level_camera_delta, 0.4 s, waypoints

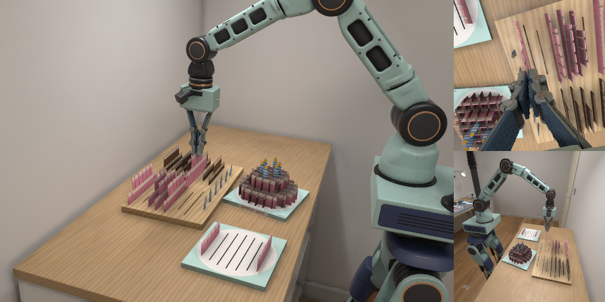R -54 471 1166, -1 100 1, -95 -1 31, 1. Base. Camera 669, 2 37 93, 100 -6 0

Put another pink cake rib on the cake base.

R553490362500503500499 B500500500
